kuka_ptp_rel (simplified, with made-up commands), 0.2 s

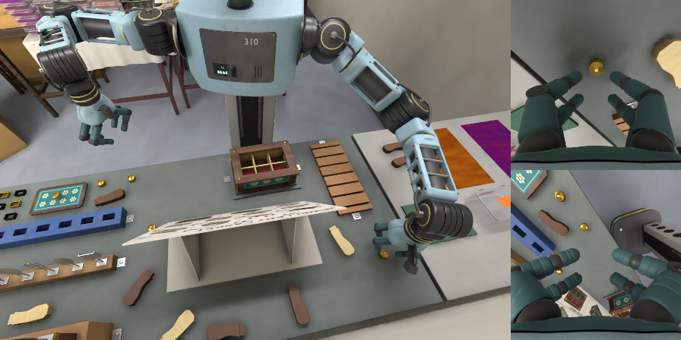R joints 86 98 -77 138 97 -96 -123, 311 -338 181, 0 0 -100, -95 30 0, 35, tips 19 -25 110, 19 26 110, -19 26 110, -19 -26 110. L joints 42 56 -35 75 -118 100 -97, 485 453 42, -10 2 -100, -22 -97 0, 35, tips 19 26 131, 19 -26 131, -19 -26 131, -19 26 131. Torso joints 672. Base. Camera 731 120 691, -56 -7 -82, -12 99 -1

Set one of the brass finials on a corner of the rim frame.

L: PTP_REL {A1 -0.15, A2 -0.20, A3 -0.14, A4 -0.37, A5 -0.15, A6 -0.43, A7 -0.14}
L: GRIP(35.5)
